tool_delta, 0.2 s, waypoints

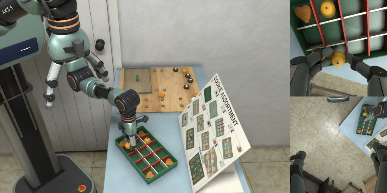R -160 361 483, 0 100 0, 70 0 72, 126, tips 0 -75 146, 12 74 147, -12 74 147. L -67 831 715, 0 100 0, 35 0 -94, 25, tips 0 21 145, 12 -20 146, -12 -22 146. Base. Camera 1741, 0 63 78, 100 0 0

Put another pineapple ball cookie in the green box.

R500500500i500500500m500500500 L499500508500500499486t500497499i500500500m500505499 B500500500
